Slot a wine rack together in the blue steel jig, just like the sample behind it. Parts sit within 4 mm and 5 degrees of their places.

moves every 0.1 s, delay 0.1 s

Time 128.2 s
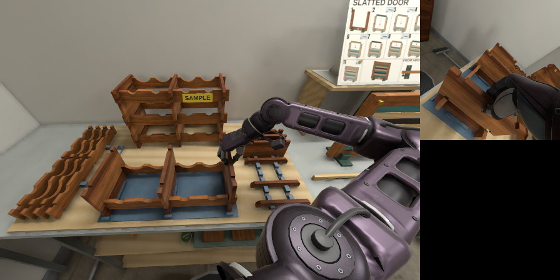C544 R516594326498600499400498494007t512530604i520549605m504549605r491536547l483532548e595553295 E458542

R499508500
R499508499
R499508499
R499508499
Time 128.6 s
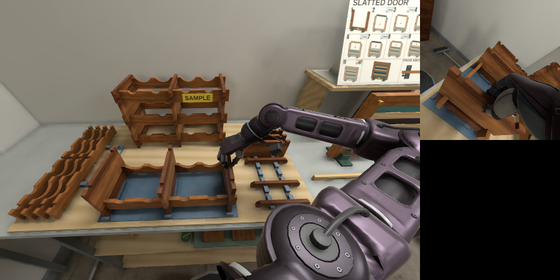C544 R516597326498600499400498494006t512530604i520549605m504549605r491536547l483532548e595553296 E458542

hold
hold
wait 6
Rt497491499i500505500m500505499l501498501
Rt498491499
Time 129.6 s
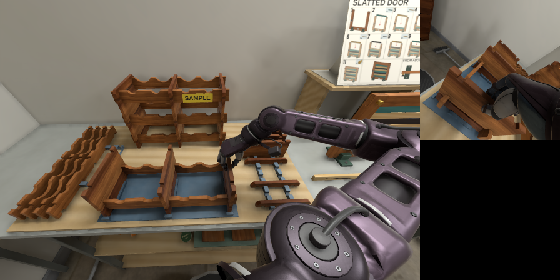C544 R516599326498600499400498494007t512530604i520549605m504549605r491536547l483532548e596553295 E458542

Rt498491499m501505499l501498501
R499500500t499494500i500505500m500506501l501499502
Rt499500501i499502500m500503501l501499502
Rt500502501i498501500m499501501
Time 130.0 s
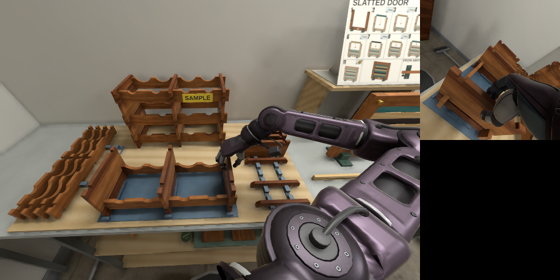C544 R516599326498600499400498494023t510520603i520555605m504556604r491536547l483530550e596553295 E458542

Rt500503500
Rt500502500
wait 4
R498501500
hold
